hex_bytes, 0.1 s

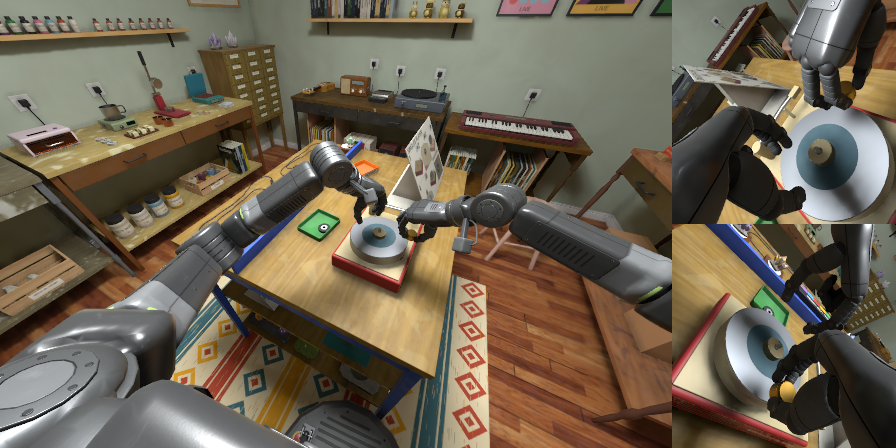R 202 430 419, -1 97 24, -81 -15 57, 18, tips 16 32 124, 23 61 125, 5 68 125, -10 43 56, -22 41 51. L 90 403 474, 3 100 8, -81 8 -58, 45, tips 15 -17 124, 23 -77 125, 6 -77 125, -10 -40 66, -21 -39 60. Base. Camera 578, 0 68 73, 100 0 0

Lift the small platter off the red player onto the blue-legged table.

7F874881D7CE7D08CEF7680080080080080080080080080080080080080080080085B7958847AA81D808877800800800800800800800800800800800800800800800800800800
